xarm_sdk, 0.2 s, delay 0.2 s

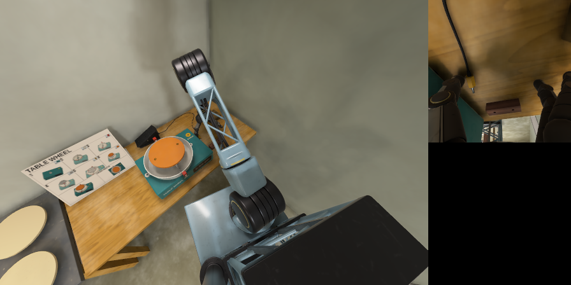R 717 -66 751, -26 -4 -96, 4 -100 3, 150, tips 0 -88 176, 30 124 157, 0 86 178, -30 125 157. Camera 8 175 1627, 54 -23 -81, -40 -92 0
arm.set_servo_cartesian([716.7, -65.8, 750.7, 178.0, 15.3, 1.9])
arm.set_gripper_position(837)
arm.move_thumb(0.0, -87.6, 175.9)
arm.move_index(30.3, 124.5, 157.0)
arm.move_middle(0.0, 85.7, 178.4)
arm.move_ring(-30.3, 124.7, 156.8)

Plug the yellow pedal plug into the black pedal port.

arm.set_servo_cartesian([715.9, -65.6, 743.9, 178.0, 15.3, 1.9])
arm.set_gripper_position(839)
arm.move_thumb(0.0, -87.3, 176.1)
arm.move_index(30.3, 124.5, 156.9)
arm.move_middle(0.0, 85.6, 178.5)
arm.move_ring(-30.3, 124.4, 157.2)
